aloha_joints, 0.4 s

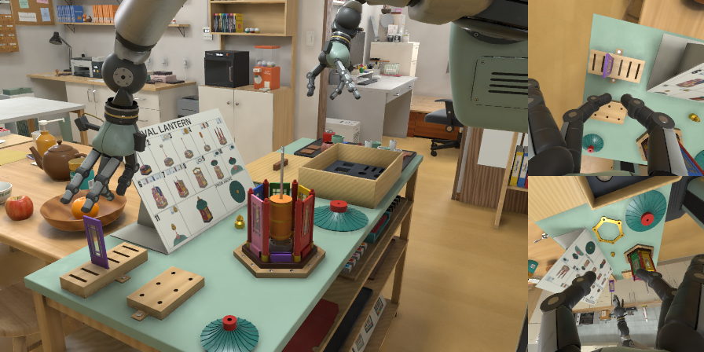R joints 127 75 -127 97 -70 33 -50, 503 -395 1127, 11 48 -87, -97 24 1, 59, tips 0 -39 145, 23 102 130, 0 37 146, -23 102 129. L joints 102 22 -126 69 -57 11 -125, 698 225 997, 19 4 -98, 9 -100 -2, 12, tips 0 16 145, 23 -102 129, 0 -14 147, -23 -102 129. Torso joints 842. Base. Camera 78 792 1310, 43 -84 -33, -89 -46 1
[1.774, 0.386, -2.205, 1.198, -1.001, 0.199, -2.179, 0.10, 0.000, 0.016, 0.145, 0.023, -0.102, 0.129, 0.000, -0.014, 0.147, -0.023, -0.102, 0.129, 2.216, 1.317, -2.211, 1.699, -1.219, 0.574, -0.872, 0.47, 0.000, -0.039, 0.145, 0.023, 0.102, 0.130, 0.000, 0.037, 0.146, -0.023, 0.102, 0.129, 0.842, 0.000, 0.000, 0.000]

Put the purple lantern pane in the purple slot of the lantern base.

[1.705, 0.329, -2.240, 0.970, -0.941, 0.303, -2.409, 0.10, 0.000, 0.016, 0.145, 0.023, -0.103, 0.129, 0.000, -0.014, 0.147, -0.023, -0.102, 0.129, 2.219, 1.319, -2.210, 1.701, -1.223, 0.574, -0.872, 0.47, 0.000, -0.039, 0.145, 0.023, 0.102, 0.130, 0.000, 0.037, 0.146, -0.023, 0.102, 0.130, 0.840, 0.000, 0.000, 0.000]
